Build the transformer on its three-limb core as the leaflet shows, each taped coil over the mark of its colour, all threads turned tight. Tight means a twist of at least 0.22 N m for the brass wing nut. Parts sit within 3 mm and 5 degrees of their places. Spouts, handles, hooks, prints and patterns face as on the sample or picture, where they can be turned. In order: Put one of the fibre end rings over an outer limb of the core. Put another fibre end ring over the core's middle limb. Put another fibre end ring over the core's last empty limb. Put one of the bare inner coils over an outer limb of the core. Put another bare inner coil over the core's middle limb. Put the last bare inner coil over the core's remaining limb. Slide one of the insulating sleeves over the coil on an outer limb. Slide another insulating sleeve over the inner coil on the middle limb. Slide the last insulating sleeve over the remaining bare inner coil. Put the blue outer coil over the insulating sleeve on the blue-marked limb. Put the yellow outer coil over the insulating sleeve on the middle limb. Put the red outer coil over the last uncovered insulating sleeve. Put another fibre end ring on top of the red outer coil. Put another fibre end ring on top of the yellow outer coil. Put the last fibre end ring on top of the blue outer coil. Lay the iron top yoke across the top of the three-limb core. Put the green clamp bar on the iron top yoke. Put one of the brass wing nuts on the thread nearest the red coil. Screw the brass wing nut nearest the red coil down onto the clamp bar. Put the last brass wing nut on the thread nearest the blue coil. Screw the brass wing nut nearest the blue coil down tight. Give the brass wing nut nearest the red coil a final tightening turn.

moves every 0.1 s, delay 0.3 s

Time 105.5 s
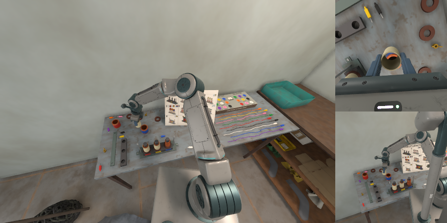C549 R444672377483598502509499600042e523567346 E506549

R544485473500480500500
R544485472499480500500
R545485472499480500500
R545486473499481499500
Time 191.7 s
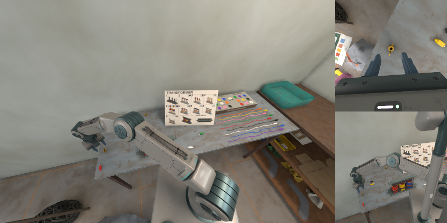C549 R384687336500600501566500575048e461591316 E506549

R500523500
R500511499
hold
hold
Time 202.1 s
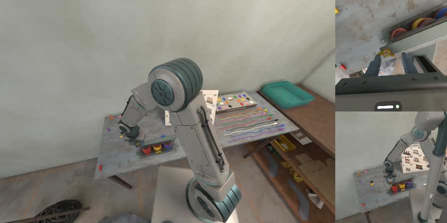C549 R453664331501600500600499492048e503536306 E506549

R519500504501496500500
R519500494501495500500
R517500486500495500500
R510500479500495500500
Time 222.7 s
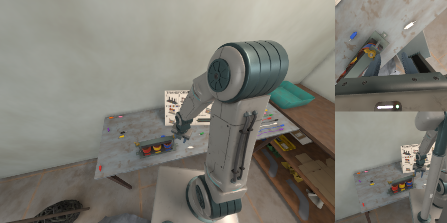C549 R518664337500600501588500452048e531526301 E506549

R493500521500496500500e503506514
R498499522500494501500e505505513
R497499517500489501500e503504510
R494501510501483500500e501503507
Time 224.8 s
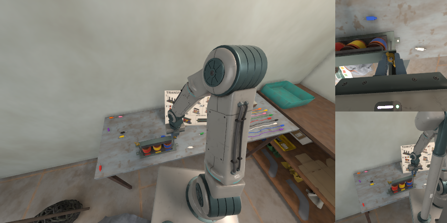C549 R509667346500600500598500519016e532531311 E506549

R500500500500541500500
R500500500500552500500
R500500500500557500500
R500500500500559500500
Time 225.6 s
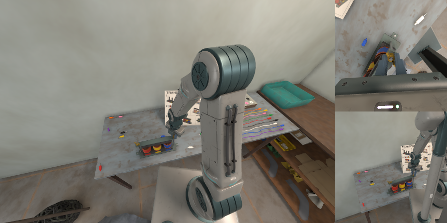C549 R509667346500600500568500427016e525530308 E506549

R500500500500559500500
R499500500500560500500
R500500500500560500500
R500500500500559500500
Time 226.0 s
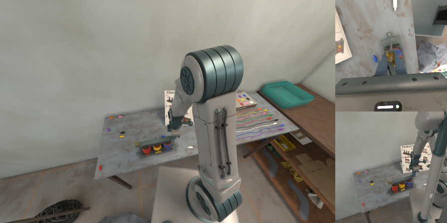C549 R510667346500600500495500400016e519530306 E506549

R499500500500549500500
R500500500500485500500
hold
hold
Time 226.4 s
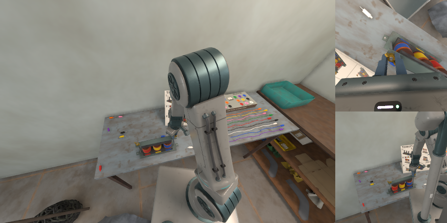C549 R510667346500600500426500433017e512531304 E506549

hold
hold
R500500500500498500532
hold
hold
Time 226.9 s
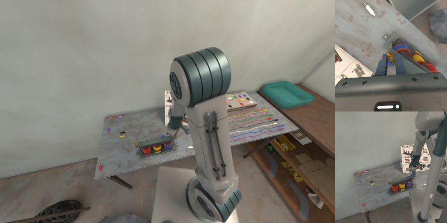C549 R510667346500600500441500419016e513531304 E506549

hold
R500500500500495500500
R500500500500483500500
R501500500500470500500
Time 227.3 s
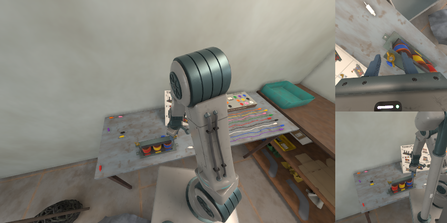C549 R509667346500600500442500419048e513531304 E506549

R501499500500457500500
R501499500500449500500
R500500500500445500500
R500500500500445500500
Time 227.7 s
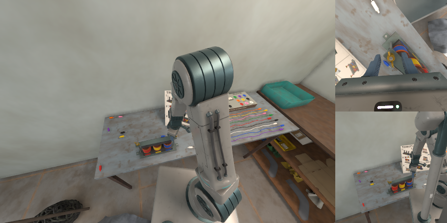C549 R510667346500600500461500408048e515531305 E506549

R500500500500445500500
R500500500500445500500
R500500500500445500500
R500500500500445500500
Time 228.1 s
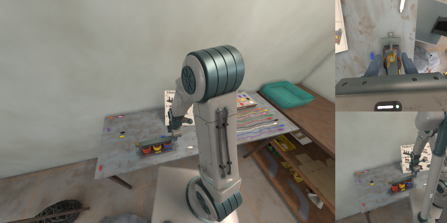C549 R510667346500600500532500405048e520530307 E506549

R501500500500445500500
R501500500500448500500
R500500500500456500500e515501506
R499495500500468500500
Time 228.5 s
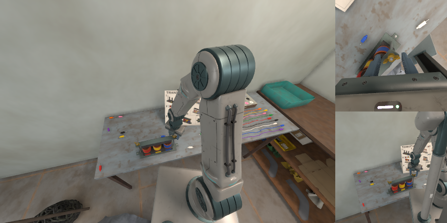C549 R509667346500600500589500454048e526530308 E506549

R499483499500482500500
R492474498500491500500
R478473494500490500500
R464480491500485500500
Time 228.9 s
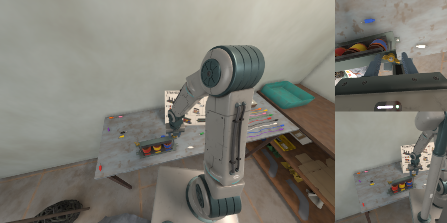C549 R509667346500600500599500514048e531530310 E506549

R456488489500481500500
R455495488500481500500
R455498488499480500500
R454498489500480500500
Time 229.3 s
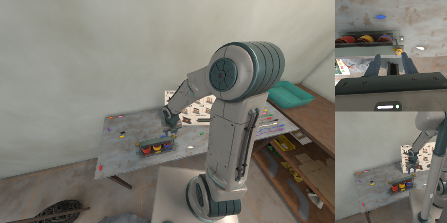C549 R502657344500600500595500530048e532527302 E506549

R454498488500480500500
R455498488500480500500
R455498488500480500500
R455499489500480500500
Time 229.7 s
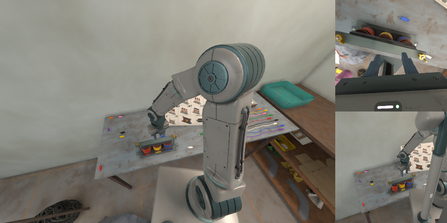C549 R484656339500600500583500555048e525528304 E506549

R454502488500480500500
R458510490500482500500
R468523492500486501500
R480530495500491501500
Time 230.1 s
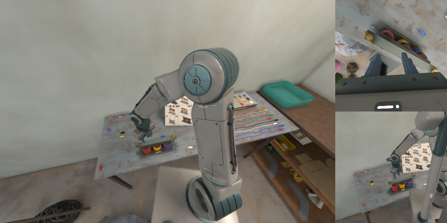C549 R465655335501600500565499576048e518531307 E506549

R491527497
R497518499500498500500
R500509500
hold
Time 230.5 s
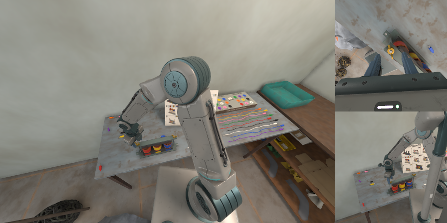C549 R452663331501600500548500588048e508538313 E506549

hold
hold
hold
R501499502500501500460
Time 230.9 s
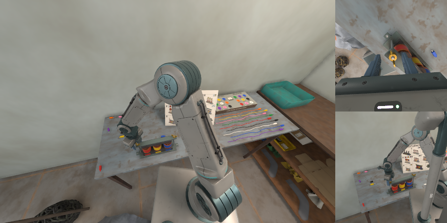C549 R451667331501600500546500589048e505541315 E506549

R501499504500503500500
R501500504500513500500
R499500501500526501500
R500500501500540500500
R500500500500550500500
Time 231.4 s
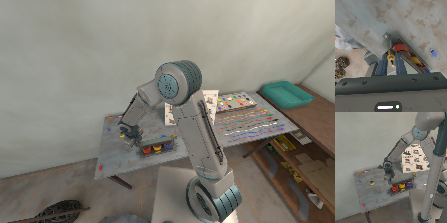C549 R451667332501600500549500587017e505541315 E506549

R500500500500555500500
R501500500501557500500
R501500500500557500500
R501500500500554500500
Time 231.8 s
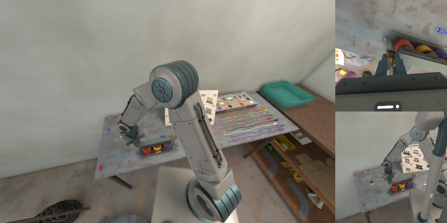C549 R451667332500600500588500547016e502539312 E506549

R501500500500542500500e494499491
R501500500500530500500
R501500500500522500500
R501500500500520500500
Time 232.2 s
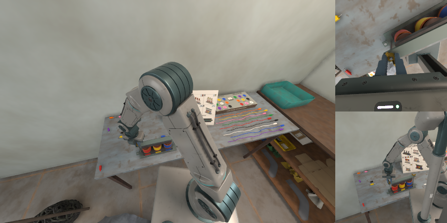C549 R451667332500600500597500475017e497538305 E506549

R501500500500520500500
R501500500500520500500
R501500500500520500500
R501500500500520500500
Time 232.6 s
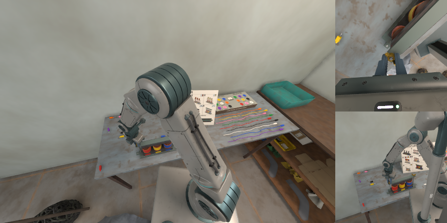C549 R451667333500600500585500448017e496538303 E506549

R501500500500520499500
R501500499500520499500
R501500499500520500500
R501500499500520500500
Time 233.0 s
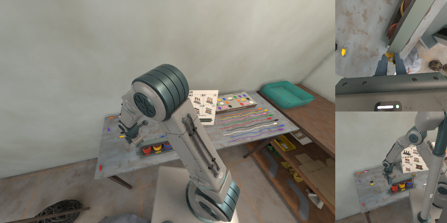C549 R451667333500600500569500428017e494538301 E506549

R501500499500520500500
R501500499500520500500
R500500500500499500500
hold
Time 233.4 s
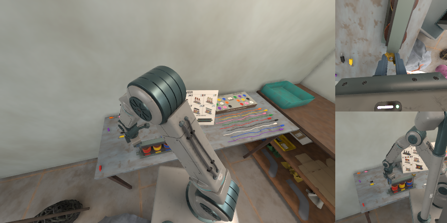C549 R451667333500600500549500413017e493538299 E506549

hold
R500500500500499500500
hold
R500500500500499500540
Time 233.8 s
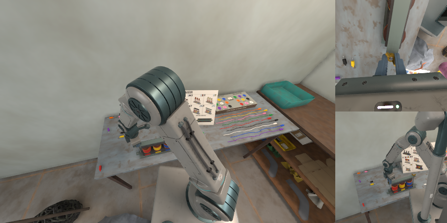C549 R451667333500600500547500412016e492538299 E506549

R500500500500500500540
R500500500500500500540
R500500500500500500540
R500500500500500500540
R500500500500500500535
hold
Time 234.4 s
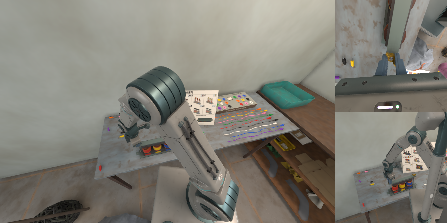C549 R451667333500600500548500412016e492538299 E506549

hold
R500499500
R501494500
R501486500
R501472499
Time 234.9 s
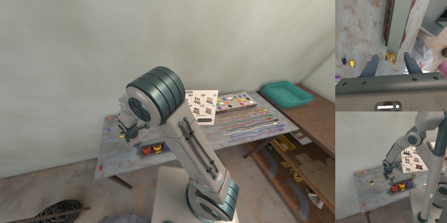C549 R451667333500600500548500412060e492538299 E506549

R500459499
R500451500
R500451500
R500460500
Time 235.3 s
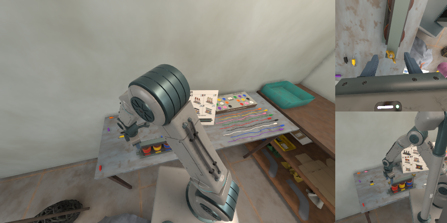C549 R451662332500600500548500412060e495535296 E506549

R500472499
R500485500
hold
hold
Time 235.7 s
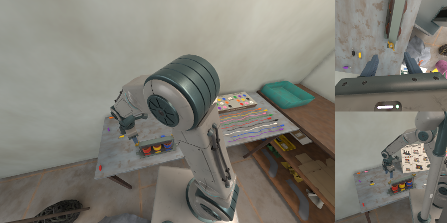C549 R451643333500600500548500412060e504528290 E506549

hold
hold
hold
hold
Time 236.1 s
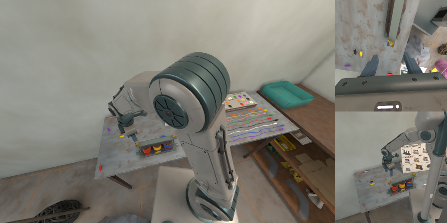C549 R451639333500600500548500412060e506527288 E506549

hold
hold
hold
hold
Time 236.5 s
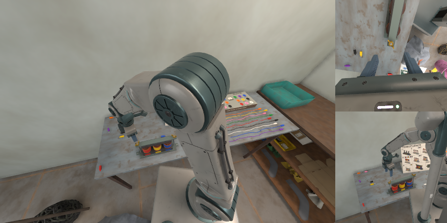C549 R451640333500600500548500412060e506528288 E506549

hold
hold
hold
hold
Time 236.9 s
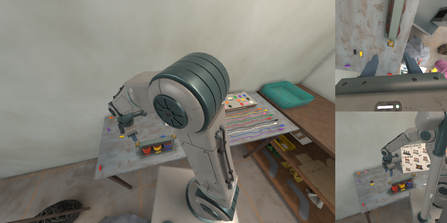C549 R451640333500600500548500412060e506528288 E506549

done
